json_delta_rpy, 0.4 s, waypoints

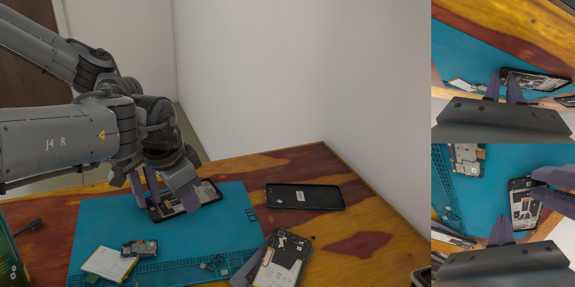R 316 -30 42, 31 7 -95, -22 98 0, 1. L 244 28 23, 10 -49 -87, 98 19 0, 19. Base. Camera 201 -550 513, 25 80 -54, 95 -30 0

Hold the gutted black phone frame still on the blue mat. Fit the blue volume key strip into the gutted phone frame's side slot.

{"right": {"position": {"x": 22.0, "y": 24.6, "z": -8.4}, "rotation": {"roll": -0.1, "pitch": 0.1, "yaw": -1.3}, "grip": 0.03}, "left": {"position": {"x": -1.0, "y": 1.0, "z": -2.5}, "rotation": {"roll": -0.3, "pitch": -0.1, "yaw": 0.0}, "grip": 0.14}, "base": {"forward": -0.4, "left": -0.4, "turn_left": 0.0}}
